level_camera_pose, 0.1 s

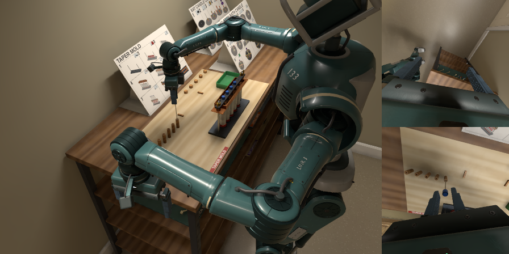R -106 719 1033, 0 100 0, 7 0 100, 28. L -148 634 451, 0 100 0, -95 0 31, 110. Base. Camera 1742, -4 65 76, 100 5 0
R474680508500600500507500600028 L463658363500600500405500531110 B500500500

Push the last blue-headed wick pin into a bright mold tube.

R474680508499600500507500600028
